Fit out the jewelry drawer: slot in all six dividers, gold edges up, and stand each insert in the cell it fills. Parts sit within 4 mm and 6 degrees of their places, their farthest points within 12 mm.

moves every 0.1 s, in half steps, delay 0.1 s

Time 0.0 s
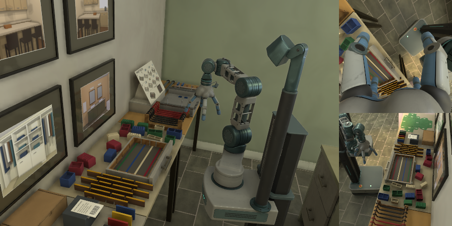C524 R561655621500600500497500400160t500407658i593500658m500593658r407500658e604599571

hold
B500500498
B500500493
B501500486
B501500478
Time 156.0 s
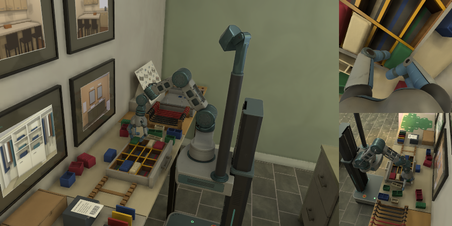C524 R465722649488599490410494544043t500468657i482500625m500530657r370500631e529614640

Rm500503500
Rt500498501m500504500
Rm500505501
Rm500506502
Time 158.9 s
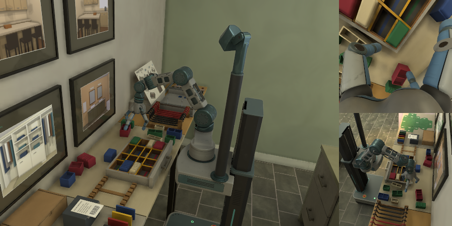C524 R462706664491599492409495541100t500440657i623500638m500559658r376500638e530613644

R487500595506496494500i499500501
R483500597508494494500i501500500
R477502597508494494500
R469506600506496496500
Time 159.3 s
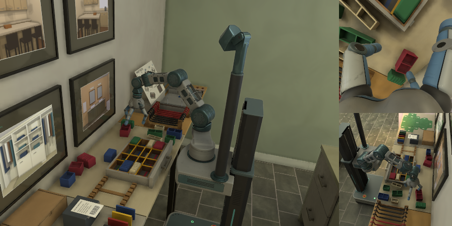C524 R459706684495600495407498537100t500440657i624500638m500559658r376500638e523619652

R459512600506496496500
R451522595506496496500
R446532585506496498500
R450542569506498498500
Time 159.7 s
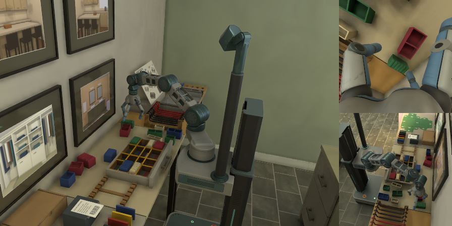C524 R451709705499600497406500534100t500440657i625500638m500559658r376500638e510631662

R457546554
R468542534504500500500
R481534519
R490520509
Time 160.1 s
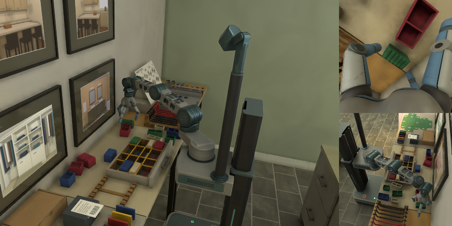C524 R443718715500600499406501533100t500440657i625500638m500559658r376500638e497647667

R496510504
hold
hold
hold
hold
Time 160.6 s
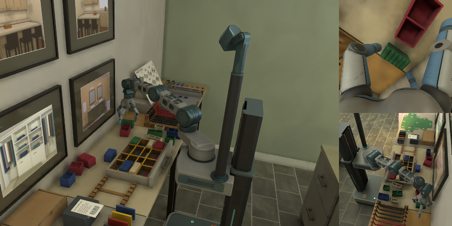C524 R442720716500600500406500534100t500440657i625500638m500559658r376500638e495650667

hold
R498500498
hold
hold
hold
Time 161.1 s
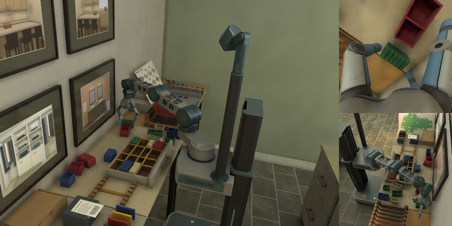C524 R442720715500600500406500534100t500440657i625500638m500559658r376500638e495650667

R502504500
R502510500
R500520500
R500526500
R500524500
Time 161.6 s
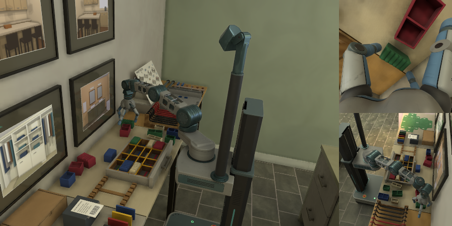C524 R442722715500600500406500534100t500440657i625500638m500559658r376500638e495651667

R500514500
R500508500
Re502508502
hold
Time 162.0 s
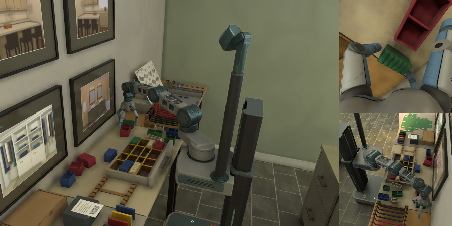C524 R442725715500600500406500534100t500440657i625500638m500559658r376500638e495652667

hold
hold
Rt500505500m500495500
hold
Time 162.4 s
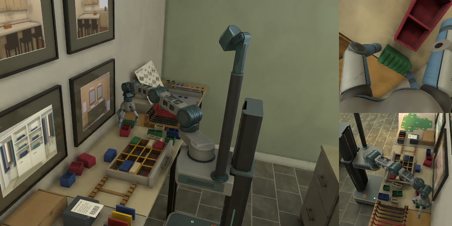C524 R442726715500600500406500534100t500440657i625500638m500559658r376500638e496653667

Rt500505500m500495500
Rt500505500m500495500
Rt500505500m500495500
Rt500505500m500495500
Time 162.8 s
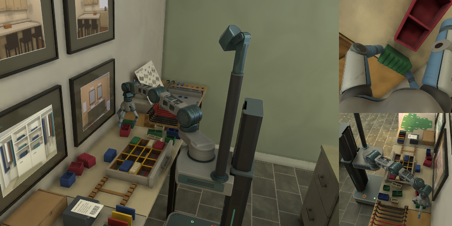C524 R442726715500600500406500534088t500447657i625500638m500554658r376500638e496653667

Rt500502500i499500501m500496499r501500501
Ri497500503r503500503
Ri496500504r504500503
Rr504500503
Ri497500503r503500503
Rr505500504
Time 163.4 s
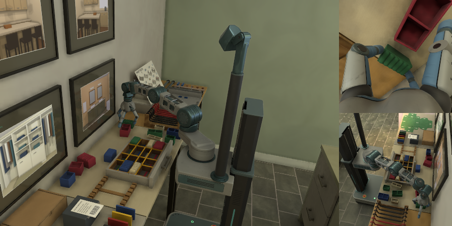C524 R442726715500600500406500534087t500448657i621500641m500553657r380500641e496653667

hold
R500498500
R500490498
R502480496
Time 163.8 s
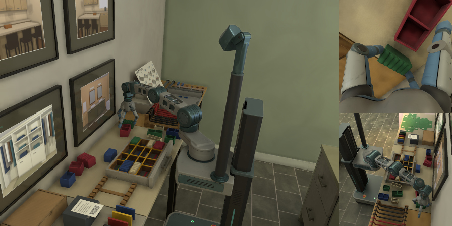C524 R442726715500600500406500534087t500447657i619500642m500553657r384500645e496653667

R503456488
R509434477
R514420459500498500500
R519424441500496500500e541426472
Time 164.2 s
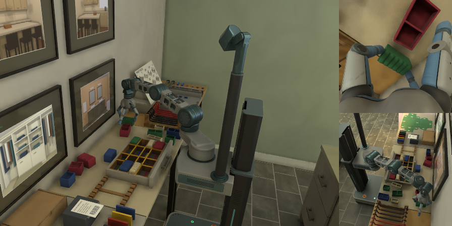C524 R443717713500600500406500534087t500447657i619500643m500553657r385500645e498646666

R522446419500492500500e548432463
R523470403498488498500e550434453
R522488391498480498500e549440447
R518496385498472500500
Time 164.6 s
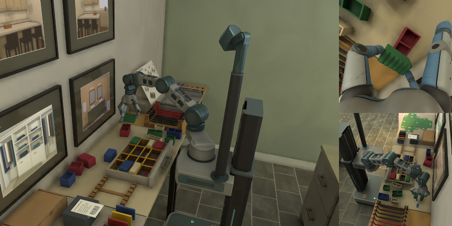C524 R447706697500600501404499529087t500447657i619500643m500553657r385500645e507631658

R516500383498466500500
R512500385498462498500
R504500386498460498500
R502500388498460500500
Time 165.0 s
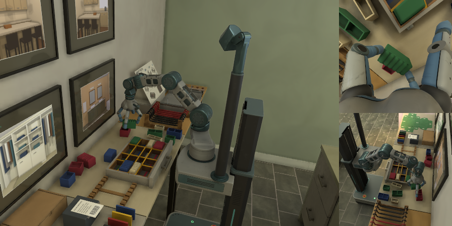C524 R451705673500600501400500506087t500447657i619500643m500553657r385500645e515621646

R500498388498460500500e514484455
R496498390500460498500e508488454
R494500390500462498500e498494456
R492500390498462500500
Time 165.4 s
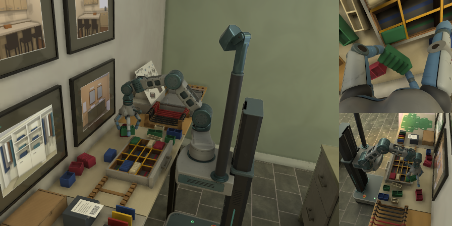C524 R451705650500600501403500477087t500447658i619500643m500553657r385500645e518617636

R492500392498462500500
R490500390500460500500
R488500390500460498500
R490498390498460500500
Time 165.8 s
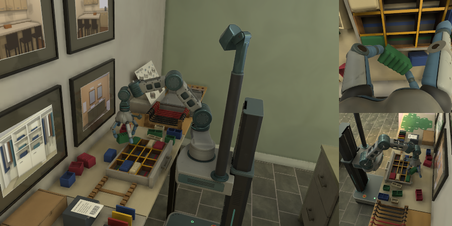C524 R449706627500600500413500450087t500447657i619500643m500553657r385500645e517615627

R490498392498460500500
R492500392500462500500
R492500392500462500500e482512455
R495500398498462500500
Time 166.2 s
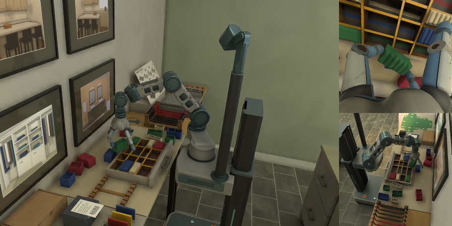C524 R447705604500600500431500428087t500447658i619500643m500553657r385500645e513615618

R497498410498464500500
R498500424500468500500
R499508442500476500500
R502516462500482500500
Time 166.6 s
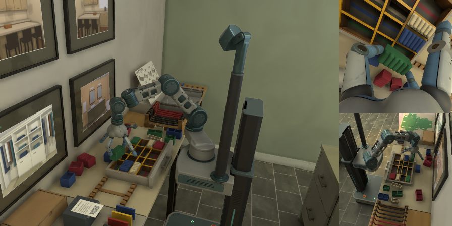C524 R447706584500600500452500412087t500447657i619500643m500553657r385500645e510616610

R501524480498490500500
R499526490498496500500
R500520496
R500510500
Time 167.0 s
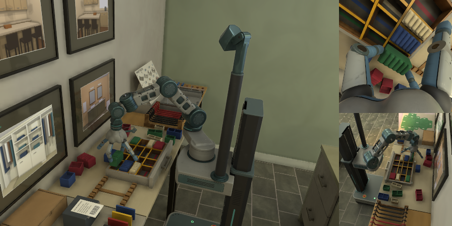C524 R447710579500600500460500408087t500447658i619500643m500553657r385500645e507618607

hold
hold
R500500500
hold
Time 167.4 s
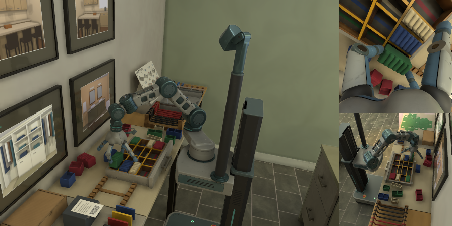C524 R447711579500600499460500408087t500447658i619500643m500553657r385500645e507619607

R500500500502498500500
hold
hold
hold
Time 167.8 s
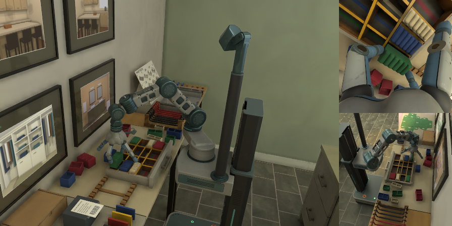C524 R447712579500600500461500408087t500447658i619500643m500553657r385500645e507619606

hold
R502502500500502502500
R504508500502502502500
R502520500
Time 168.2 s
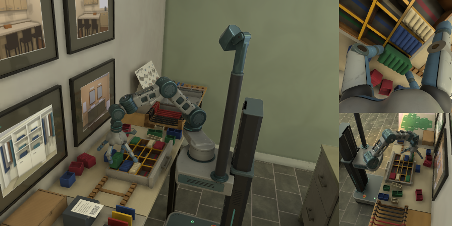C524 R447712579500600500460500408087t500447657i619500643m500553657r385500645e507618606

R500532500
R500536500
R502534500
R502524500
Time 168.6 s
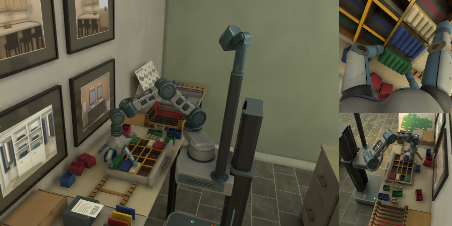C524 R447718579500600501460501408087t500447657i619500643m500553657r385500645e506620605

R500514500
hold
hold
R500500500
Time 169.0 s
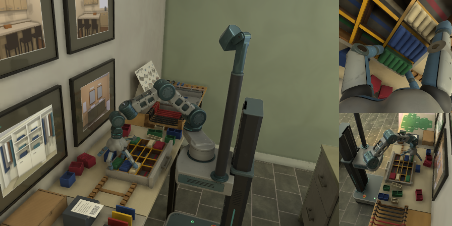C524 R447721579500600501460501408087t500447658i619500643m500553657r385500645e505622605

hold
hold
hold
hold
hold
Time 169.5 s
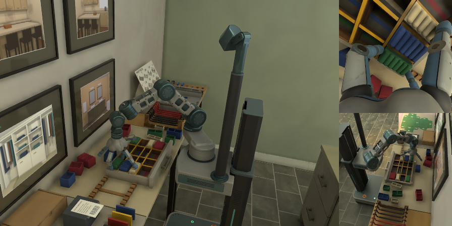C524 R447721579499600501460501408087t500447658i619500643m500553657r385500645e505622605

R502498500
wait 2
R500500500
hold
Rt500501500m500498500
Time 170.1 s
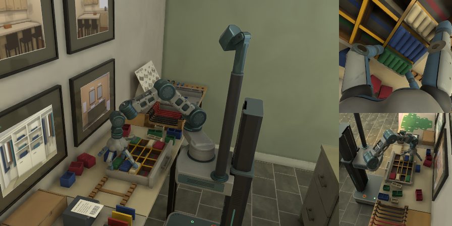C524 R447721579499600501460501408087t500447658i619500643m500553657r385500645e505621605

R500498500t500499500m500499500
Rt500498500m500502500
Rt500496500m500504500
R500494502
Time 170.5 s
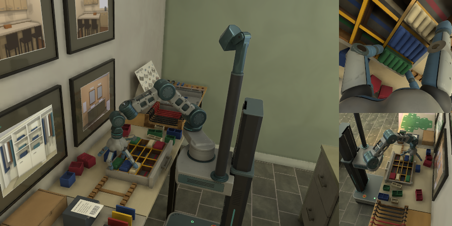C524 R447721579499600501460501408089t500446658i619500643m500554657r385500645e505621605

R498486502i501500499r498500498
R493478512500498500500i503500497r495500496
R486476531500494500500i504500496r493500495
R473480556500488500500r494500495
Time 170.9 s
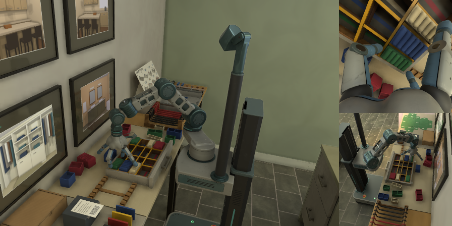C524 R446718580499600501461501408095t500443658i621500641m500557657r382500643e506620605

R460490580498484500500e486514537
R453498593498482498500i501500499r498500498
R451504599500480500500i501500499
R456508584500484500500
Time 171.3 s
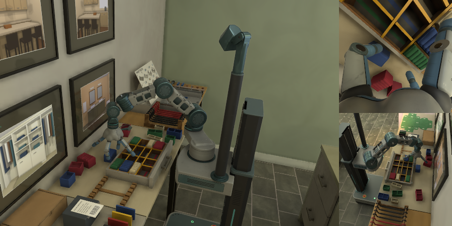C524 R438716597500600500472500404095t500443658i623500639m500557657r377500639e503622613

R469516562500488500500
R482518537
R491514517
R498508504
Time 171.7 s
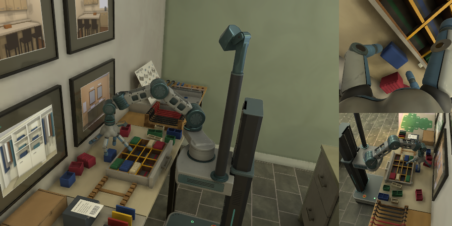C524 R432719609500600500480500402095t500443658i624500638m500557657r376500639e498626618

hold
R500500500
hold
R500500500500498500500
hold
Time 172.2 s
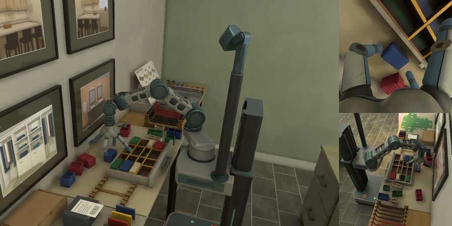C524 R432720609500600500480500402095t500443658i624500638m500557657r376500639e497626619

hold
R500504500t500504500m500496500
R500510500t500506499i499500501m500492499
R500520500t500503500i500500499m500496500
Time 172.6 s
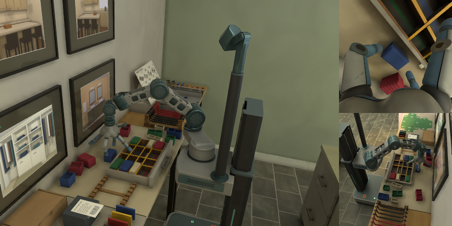C524 R432720609500600500481500402094t500444658i624500638m500557657r376500639e497626619

R500528500t500507499i498500502m500489499r501500501
R500524500t500499500i501500499m500501500r499500499
R500514500
R500506500i501500499m500505501r499500499
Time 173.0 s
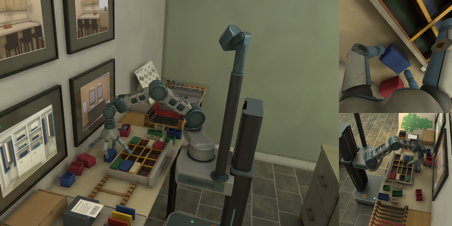C524 R432725609500600500481500402079t500450657i623500639m500548657r377500639e496628618

hold
hold
hold
Rt500505501m500495500
hold
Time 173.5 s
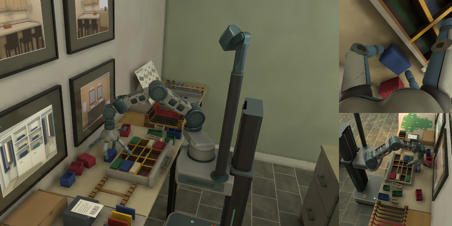C524 R432725609500600500481500402087t500447657i624500638m500553658r376500638e496628618

Rt500505500m500495500
Rt500506500m500495500
Rt500506500m500495500
Rt500505500m500494500
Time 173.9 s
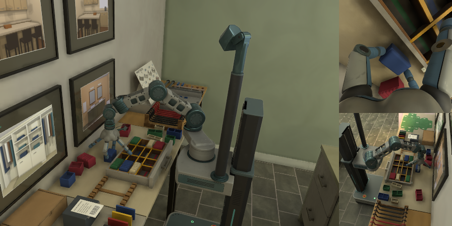C524 R432725609500600500480500402075t500454658i624500638m500547658r376500638e496628618

Rt500502499i499500501m500496499r501500501
Ri496500504m500495499r503500503
Ri494500505r504500504
hold
Rm500496499r503500502
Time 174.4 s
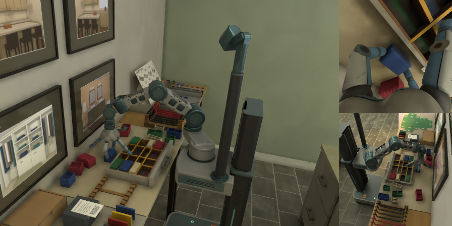C524 R432726609500600500481500402073t500454657i621500641m500547658r378500640e496628618

Ri496500503
hold
R500498500r504500503
R502492500
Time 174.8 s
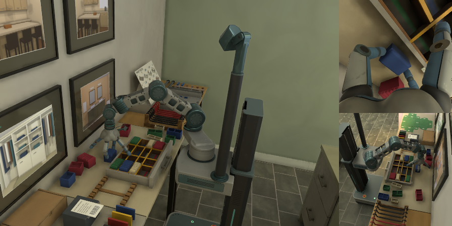C524 R432726609500600500481500402073t500454657i616500644m500546658r381500642e496628618

R504480502
R515456511
R529434520500502500500
R552424535e565458523
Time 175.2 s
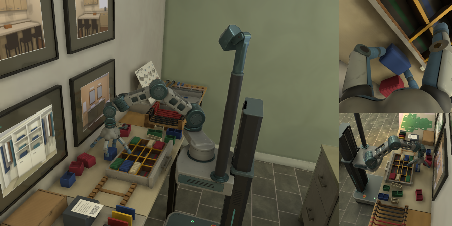C524 R433721610500600500481500402073t500454657i615500645m500546658r385500645e498626619

R569430548500502500500
R583454560
R590478563500504498500
R594494565500504498500
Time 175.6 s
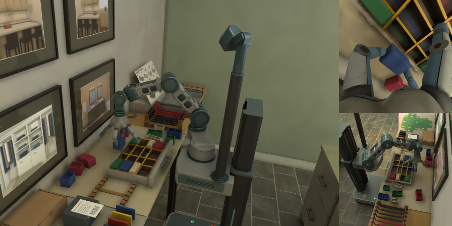C524 R446708619499600500479500402073t500454657i615500645m500546658r385500645e514616624

R594498567500504498500
R592500565500504498500
R583500560
R569502548500502500500
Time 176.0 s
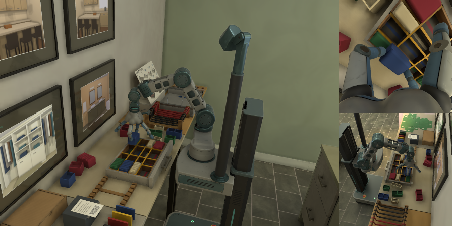C524 R466707633500600500476500403073t500454657i615500645m500546658r385500645e531610630

R552506537
R531516522
R515522511
R504518504
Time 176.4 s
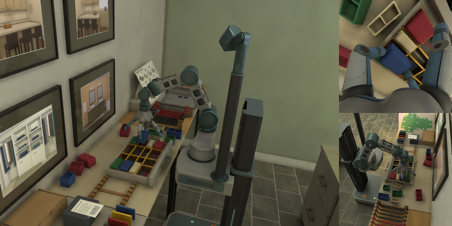C524 R477709641499600500475500403073t500454657i615500645m500546658r385500645e539608632

R500510500
hold
hold
R500500500
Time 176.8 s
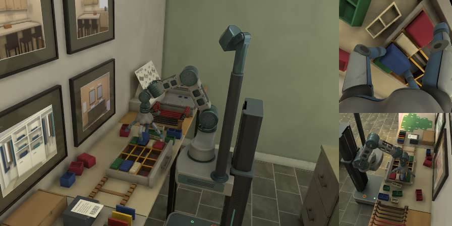C524 R478711642500600500475500403073t500454657i615500645m500546658r385500645e538608632

hold
hold
R498502500502502498500
R498508500504502498500
R498520500
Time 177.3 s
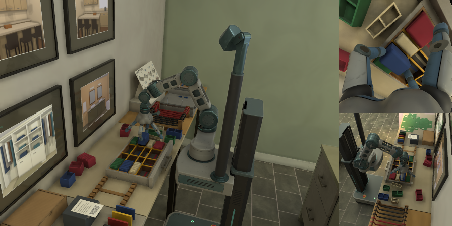C524 R478712642500600500475500403073t500454657i615500645m500546658r385500645e538608632

R500532498e488518499
R502538500
R500538500
R500528500
